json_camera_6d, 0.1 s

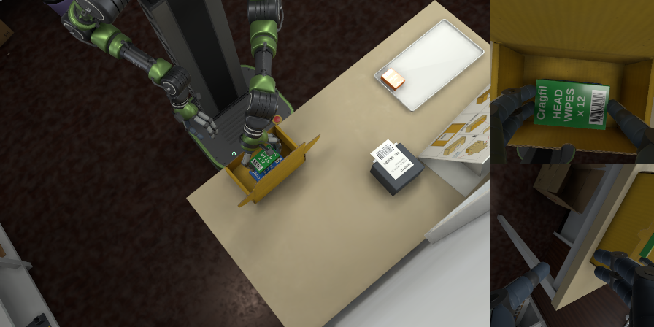R -135 -100 1606, 58 68 44, 67 -10 -74, 54, tips 0 -36 145, 12 35 147, -12 35 147. L 61 -18 1498, 30 47 83, -76 65 -9, 84, tips 0 50 145, 12 -51 146, -12 -51 146. Base. Camera 2334, -14 -31 -94
{"right": {"position": [-0.135, -0.100, 1.606], "rotation": [0.457, -0.726, 0.514, 0.671, -0.098, -0.735], "gripper": 0.054, "thumb": [0.000, -0.036, 0.145], "index": [0.012, 0.035, 0.147], "middle": [-0.012, 0.035, 0.147]}, "left": {"position": [0.061, -0.018, 1.498], "rotation": [0.581, 0.597, -0.553, -0.756, 0.648, -0.094], "gripper": 0.084, "thumb": [0.000, 0.050, 0.145], "index": [0.012, -0.051, 0.146], "middle": [-0.012, -0.051, 0.146]}, "base": [0.000, 0.000, 0.000]}

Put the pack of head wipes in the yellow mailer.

{"right": {"position": [-0.135, -0.100, 1.606], "rotation": [0.457, -0.725, 0.515, 0.671, -0.098, -0.735], "gripper": 0.055, "thumb": [0.000, -0.037, 0.146], "index": [0.012, 0.035, 0.147], "middle": [-0.012, 0.035, 0.147]}, "left": {"position": [0.065, -0.006, 1.534], "rotation": [0.581, 0.596, -0.554, -0.756, 0.648, -0.095], "gripper": 0.069, "thumb": [0.000, 0.038, 0.145], "index": [0.012, -0.040, 0.146], "middle": [-0.012, -0.040, 0.146]}, "base": [0.000, 0.000, 0.000]}
